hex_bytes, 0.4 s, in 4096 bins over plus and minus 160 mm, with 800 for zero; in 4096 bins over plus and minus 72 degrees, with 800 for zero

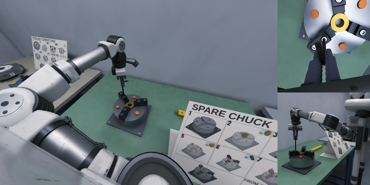R -98 354 440, 0 100 0, 21 0 -98, 8. Base. Camera 614, 0 70 72, 100 0 0

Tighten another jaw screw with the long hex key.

8027FC82B800800800FFF800800800
